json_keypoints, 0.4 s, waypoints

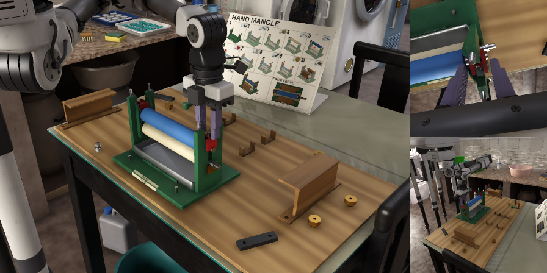R 538 -185 179, 0 -3 -100, 1 -100 3, 33. Base. Camera -7 -757 609, 59 64 -49, 73 -68 0
{"arm": {"points": [538.2, -181.2, 298.9, 537.7, -158.1, 178.2, 538.1, -211.1, 179.7]}, "base": [0.0, 0.0, 0.000]}

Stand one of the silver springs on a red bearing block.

{"arm": {"points": [559.1, -165.5, 356.5, 558.5, -140.8, 235.8, 559.5, -196.8, 237.4]}}
